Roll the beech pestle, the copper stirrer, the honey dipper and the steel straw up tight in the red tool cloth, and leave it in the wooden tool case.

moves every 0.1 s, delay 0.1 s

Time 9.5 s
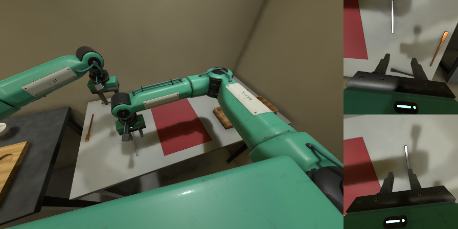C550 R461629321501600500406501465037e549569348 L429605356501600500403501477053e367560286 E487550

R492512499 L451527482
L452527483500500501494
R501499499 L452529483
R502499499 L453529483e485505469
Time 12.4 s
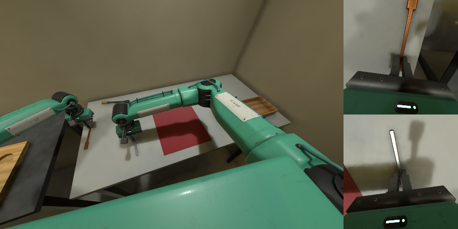C550 R453647329500600500406500466009e544579345 L383646348500600500403500475007e353574262 E487550

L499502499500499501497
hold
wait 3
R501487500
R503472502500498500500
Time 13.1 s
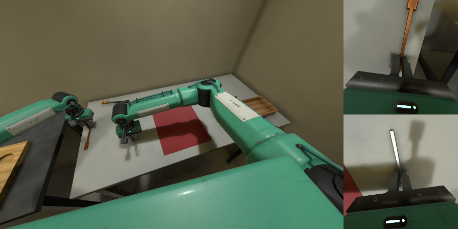C550 R453647329501600500406501466009e543578346 L383646349500600500403500474007e353574262 E487550

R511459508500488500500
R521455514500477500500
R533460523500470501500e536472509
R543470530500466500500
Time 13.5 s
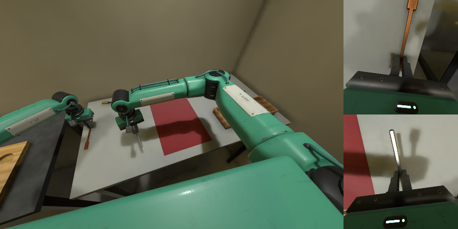C550 R459630333500600500416500446009e549570348 L383646348500600500403500474007e353574262 E487550

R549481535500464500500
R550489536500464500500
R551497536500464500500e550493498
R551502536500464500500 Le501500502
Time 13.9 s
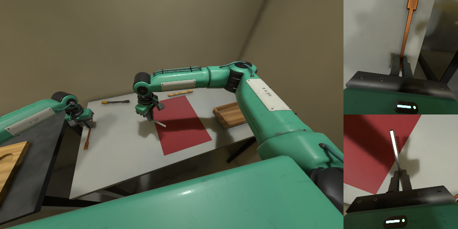C550 R480623348500600500455500411009e570563350 L383646348500600500403500474007e353574261 E487550

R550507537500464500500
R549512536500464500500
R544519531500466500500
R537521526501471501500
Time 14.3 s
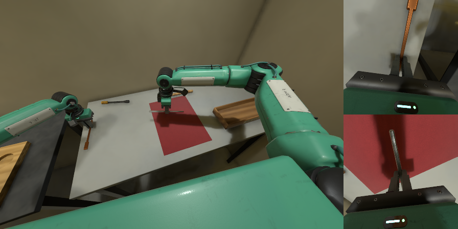C550 R501627364501600499506499400009e590562347 L383646348500600500403500474007e353574261 E487550

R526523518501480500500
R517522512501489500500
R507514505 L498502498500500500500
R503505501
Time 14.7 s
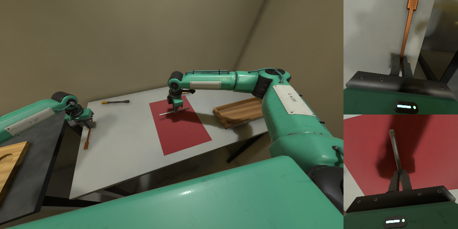C550 R511637371500600500531500405009e599566344 L383646348500600500403500474007e353574261 E487550

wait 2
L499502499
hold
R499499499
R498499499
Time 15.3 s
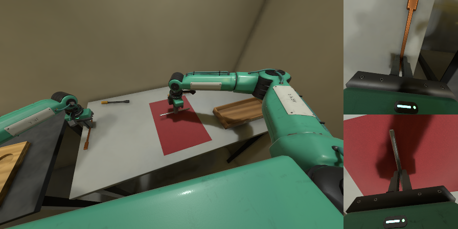C550 R512637371500600500531500405009e599567344 L383646348501600500403501474007e353574261 E487550

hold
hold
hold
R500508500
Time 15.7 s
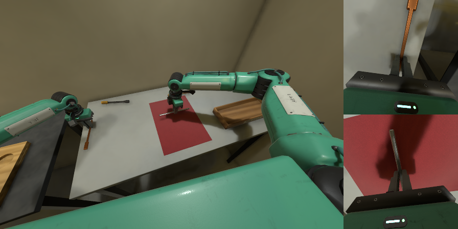C550 R511637371500600500531500405009e599567344 L383646348501600500403501474007e353574261 E487550

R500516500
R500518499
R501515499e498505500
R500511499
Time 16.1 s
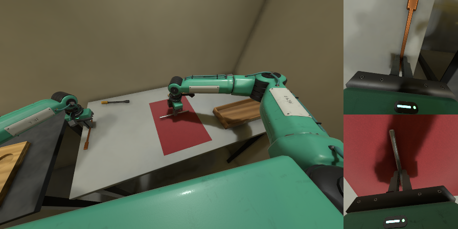C550 R511643371501600500531500405009e598570344 L383646348501600500403500474007e353574261 E487550

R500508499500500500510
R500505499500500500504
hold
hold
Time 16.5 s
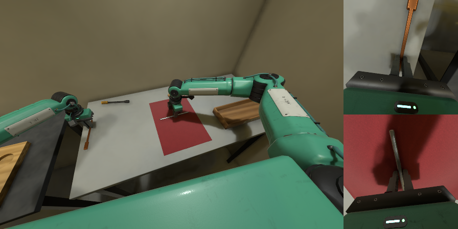C550 R511647371500600500531500405013e597571344 L383646348501600500403500474007e353574261 E487550

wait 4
R501500499
hold
hold
hold
R501485500 L499488499
R501470502500500500505 L501474499500499501500
R504457510 L513461500501494500500
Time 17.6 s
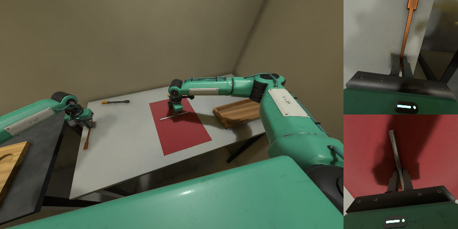C550 R511645371500600500531500405013e598570343 L382645348500600500403500474007e353573261 E487550

R508453521500501500508 L527458501500489500500
R514461537e498481502 L541463504500483500500
R518473549500501500509e494486503 L552472506500479500500
R520486556500501500500e490493504 L557481506500477500500
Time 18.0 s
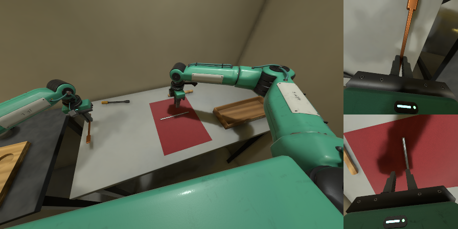C550 R514627381500600500530500405026e600563344 L393630349500600500409500459007e354569264 E487550

R520494558500502500509e483499506 L559486505499477500500
R520502558e479504506 L559488505500477500500
R519509556501501500500e474507507 L559491505500476499500
R518517551501501500500e470511507 L560495504500476499500e527505535
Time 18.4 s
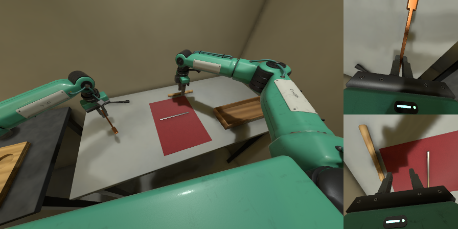C550 R523624405501600499528499404044e594561345 L417623352499600500428500431007e361568277 E487550

R516519545501502500500e467513507 L559496505500477499500e531503536
R512521534e468513505 L559497506500477500500e534502536
R508521522501501500503 L560501504500477500500e537506535
R504513510 L560502505500477499500e539507533
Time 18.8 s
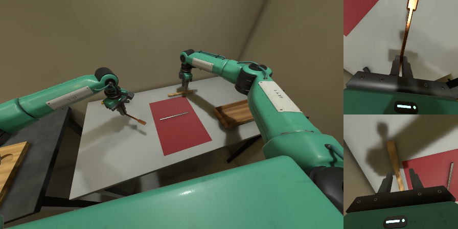C550 R529631424500600499526499404044e582565348 L442622354499600500456499410007e373569292 E487550

L559503504501476499500e541507531
R500500499 L559505504501476499500
L559506505500477499500
L557510505500477499500
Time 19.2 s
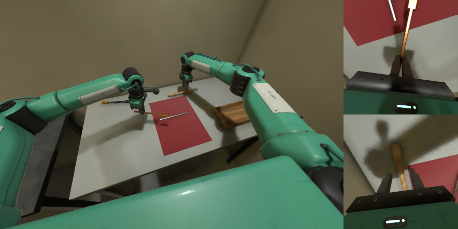C550 R530635427500600499526499403047e579567348 L468623356500600500489500401007e390572305 E487550

L556512505500478500500
L550514504501480500500
L543516503501483499500
L532518502501490499500
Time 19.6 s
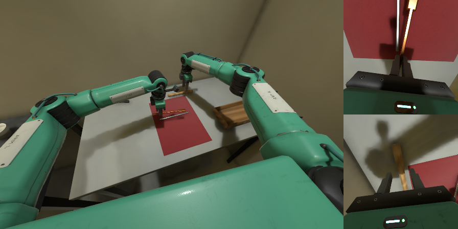C550 R530635427500600500526500403047e578567348 L491629359499600499522500402007e410576314 E487550

L521517501500496499500
L510511499
hold
hold
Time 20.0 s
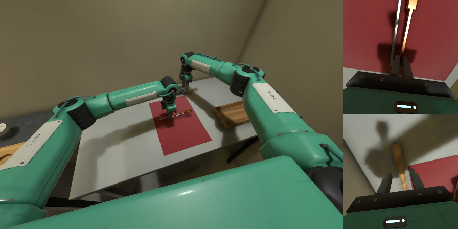C550 R530635427500600500526500403047e578567348 L502636360500600499531499405007e420580316 E487550

hold
hold
hold
R499498498 L498499499
L497499499
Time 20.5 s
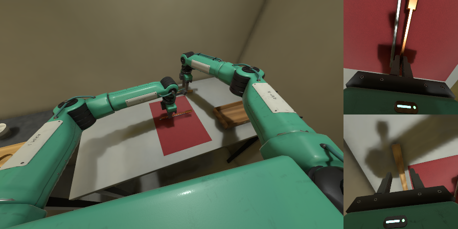C550 R530635427500600500526500403047e578567348 L502636360500600499531499405007e420580316 E487550

hold
R500498498 L499498498
hold
hold
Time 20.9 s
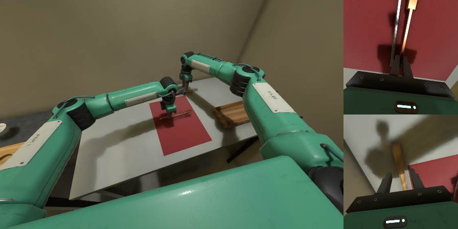C550 R530635427500600500526500403047e579567348 L501636360500600499531499405007e419580316 E487550

R489506499500499500500 L499507498
R481513500 L499516498
R481520500500499500500 L499518499
R489522500 L500515499
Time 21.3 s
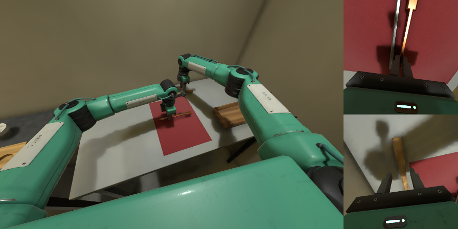C550 R525638428500600500527499404047e574569348 L501640360500600499531499405007e419582315 E487550

R495521498 L500511498
R499515497501500500481 L500508498501500500504
R501507494
R502502491500500500466
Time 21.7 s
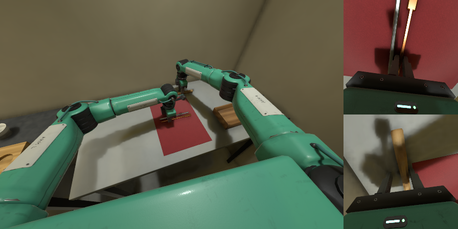C550 R523646428500600500527500404034e569574348 L501645360500600500531500405011e420585315 E487550

R502502493 L500500499
hold
hold
hold
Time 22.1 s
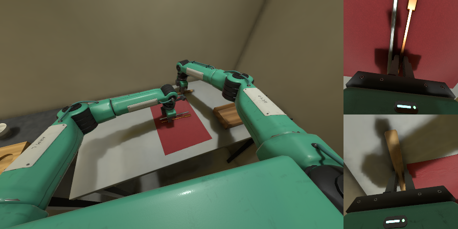C550 R524646426500600500527500404018e572574348 L501646360500600500531500405011e420585315 E487550

R500503498500500500490
hold
hold
R500489498 L499485500
R500474497e503487502 L497471501
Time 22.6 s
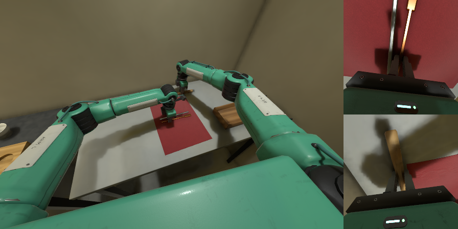C550 R524646426500600499528499404018e572574348 L501645360500600500531500405011e420585315 E487550

R498458491501499500500e511478503 L488461505500501500500
R494453481e517476501 L475458509500502500505
R489457467500499500500e522480499 L461464515500503500500
R485467455e523484498 L452474519500504500505
